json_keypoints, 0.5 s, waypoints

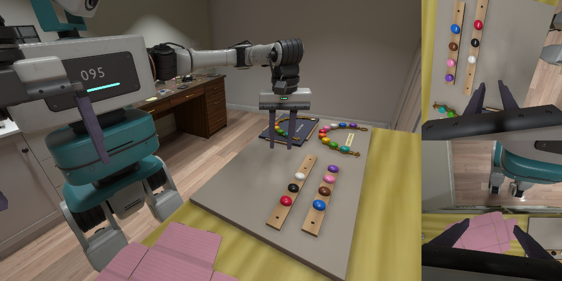R 305 -139 1053, 0 0 -100, 0 100 0, 128. L 409 377 906, 0 1 -100, -87 -49 0, 38. Base. Camera 666 -126 1221, -67 58 -47, 69 71 -10
{"right": {"points": [304.9, -138.7, 1173.5, 305.1, -212.9, 1053.6, 305.2, -64.9, 1053.4]}, "left": {"points": [410.1, 376.1, 1025.7, 384.2, 362.7, 905.8, 434.8, 390.8, 905.7]}, "base": [0.0, 0.0, 0.000]}

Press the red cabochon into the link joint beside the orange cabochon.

{"right": {"points": [305.0, -139.0, 1173.3, 305.0, -213.0, 1053.3, 305.2, -65.0, 1053.3]}, "left": {"points": [509.5, 225.7, 1008.9, 484.5, 211.0, 888.9, 534.7, 239.9, 888.9]}, "base": [0.1, 0.0, -0.001]}
